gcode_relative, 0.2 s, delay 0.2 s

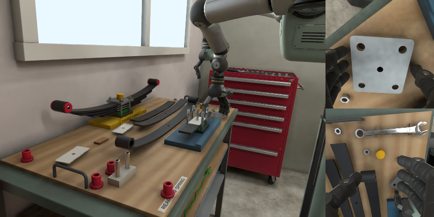R 459 -304 188, -1 -1 -100, -100 0 1, 54, tips 0 -37 145, 23 35 146, 0 35 147, -23 35 147. L 365 -161 31, 1 0 -100, 62 78 0, 96, tips 0 58 145, 23 -56 147, 0 -56 147, -23 -56 147. Base. Camera 150 967 343, 39 -89 -26, -91 -41 5

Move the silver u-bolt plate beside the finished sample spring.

T1 G91 G1 X0.0 Y0.0 Z0.0 A0.0 B0.0 C0.0 S54.1
T2 G91 G1 X0.0 Y0.0 Z0.0 A0.0 B0.0 C0.0 S86.7
T2 M100 (thumb) 0.0 -2.0 0.0
T2 M100 (index) 0.0 3.4 0.0
T2 M100 (middle) 0.0 2.3 0.0
T2 M100 (ring) 0.0 2.6 0.0
